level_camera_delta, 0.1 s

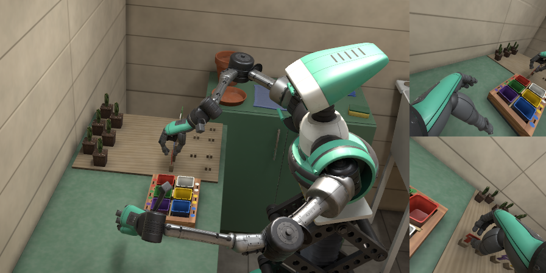R -42 1017 1539, -10 100 1, -99 -10 12, 14, tips 15 33 125, 24 62 125, 6 62 125, -10 40 66, -21 39 59. L -95 982 1133, 28 72 64, 91 0 -41, 96, tips 15 12 123, 21 -106 124, 4 -106 125, -13 -107 122, -28 -104 102. Base. Camera 1964, 4 52 85, 100 -7 0

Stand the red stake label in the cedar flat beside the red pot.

R501503500500500500492t500505500i500496500m500496500r500500499l500500500 L500500500 B500500500
